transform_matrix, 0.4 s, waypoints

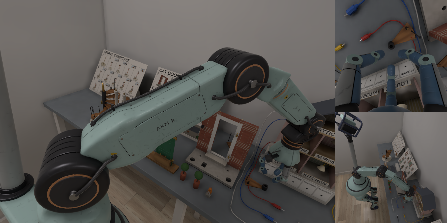R 503 -365 887, 0 0 -100, 86 51 0, 32, tips 0 -24 146, 21 12 146, -21 12 147. Base. Camera -145 -269 1418, 72 45 -52, 58 -81 10
matrix: -0.515 0.857 0.000 0.503 0.857 0.515 0.001 -0.365 0.001 0.000 -1.000 0.887; gripper: 0.032; thumb: 0.000 -0.024 0.146; index: 0.021 0.012 0.146; middle: -0.021 0.012 0.147
base: 0.000 0.000 0.000

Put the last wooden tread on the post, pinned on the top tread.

matrix: -0.520 0.854 0.002 0.503 0.854 0.520 0.007 -0.366 0.005 0.005 -1.000 0.822; gripper: 0.033; index: 0.022 0.012 0.146
